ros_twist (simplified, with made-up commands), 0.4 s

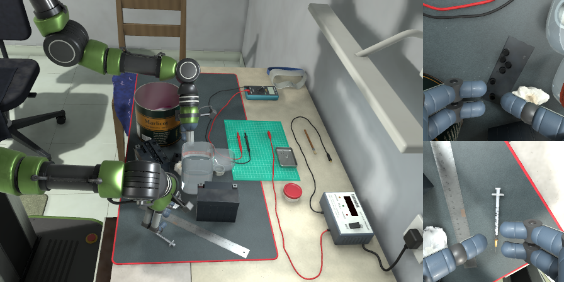R 487 -157 71, 0 0 -100, -46 -89 0, 12, tips 0 -15 129, 12 15 130, -12 15 130. L 535 154 56, 0 0 -100, 16 -99 0, 14, tips 0 16 129, 12 -15 131, -12 -15 131. Base. Camera 555 -709 862, 5 74 -67, 100 0 7

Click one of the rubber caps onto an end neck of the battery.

right_twist: {linear: {x: 0.000, y: 0.000, z: 0.000}, angular: {x: 0.00, y: 0.00, z: 0.00}}
right_gripper: {position: 0.014}
right_thumb: {thumb_x: 0.000, thumb_y: 0.000, thumb_z: 0.000}
right_index: {index_x: 0.000, index_y: 0.000, index_z: 0.000}
right_middle: {middle_x: 0.000, middle_y: 0.000, middle_z: 0.000}
left_twist: {linear: {x: -0.003, y: -0.001, z: -0.040}, angular: {x: 0.00, y: 0.00, z: -0.13}}
left_gripper: {position: 0.014}
left_thumb: {thumb_x: 0.000, thumb_y: 0.000, thumb_z: 0.000}
left_index: {index_x: 0.000, index_y: 0.000, index_z: 0.000}
left_middle: {middle_x: 0.000, middle_y: 0.000, middle_z: 0.000}
cmd_vel: {linear: {x: 0.000, y: 0.000}, angular: {z: 0.000}}
